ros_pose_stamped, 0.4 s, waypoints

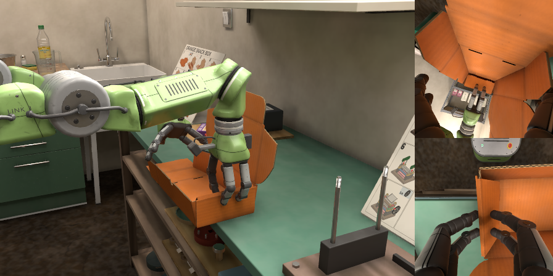R 560 -117 59, 0 1 -100, -3 100 1, 17, tips 19 -14 145, 18 19 145, -18 19 144, -18 -14 145. L 541 109 66, -3 -82 -57, 95 16 -27, 126, tips 18 98 129, 18 -97 132, -18 -97 132, -18 98 131. Base. Camera 206 -845 470, 37 87 -32, 92 -39 -1
right_pose: {position: {x: 0.5602, y: -0.1169, z: 0.0587}, orientation: {x: -0.016, y: 1.000, z: 0.006, w: 0.001}}
right_gripper: {position: 0.0171}
right_thumb: {thumb_x: 0.0186, thumb_y: -0.0142, thumb_z: 0.1453}
right_index: {index_x: 0.0184, index_y: 0.0189, index_z: 0.1447}
right_middle: {middle_x: -0.0184, middle_y: 0.0195, middle_z: 0.1444}
right_ring: {ring_x: -0.0184, ring_y: -0.0138, ring_z: 0.1448}
left_pose: {position: {x: 0.5412, y: 0.1085, z: 0.0661}, orientation: {x: 0.523, y: 0.716, z: -0.382, w: 0.261}}
left_gripper: {position: 0.1261}
left_thumb: {thumb_x: 0.0179, thumb_y: 0.0980, thumb_z: 0.1295}
left_index: {index_x: 0.0184, index_y: -0.0975, index_z: 0.1318}
left_middle: {middle_x: -0.0184, middle_y: -0.0975, middle_z: 0.1319}
left_ring: {ring_x: -0.0184, ring_y: 0.0982, ring_z: 0.1315}
base: {forward: 0.0000, left: 0.0000, turn_left: 0.000}

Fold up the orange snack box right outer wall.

right_pose: {position: {x: 0.5588, y: -0.1182, z: 0.0522}, orientation: {x: -0.016, y: 1.000, z: 0.001, w: -0.002}}
right_gripper: {position: 0.0025}
right_thumb: {thumb_x: 0.0186, thumb_y: -0.0090, thumb_z: 0.1437}
right_index: {index_x: 0.0184, index_y: 0.0114, index_z: 0.1430}
right_middle: {middle_x: -0.0184, middle_y: 0.0125, middle_z: 0.1424}
right_ring: {ring_x: -0.0184, ring_y: -0.0087, ring_z: 0.1435}
left_pose: {position: {x: 0.5402, y: 0.1072, z: 0.0508}, orientation: {x: 0.539, y: 0.703, z: -0.360, w: 0.292}}
left_thumb: {thumb_x: 0.0186, thumb_y: 0.0958, thumb_z: 0.1307}
left_index: {index_x: 0.0184, index_y: -0.0973, index_z: 0.1317}
left_middle: {middle_x: -0.0184, middle_y: -0.0978, middle_z: 0.1317}
left_ring: {ring_x: -0.0184, ring_y: 0.0980, ring_z: 0.1315}
base: {forward: -0.0002, left: 0.0001, turn_left: 0.000}
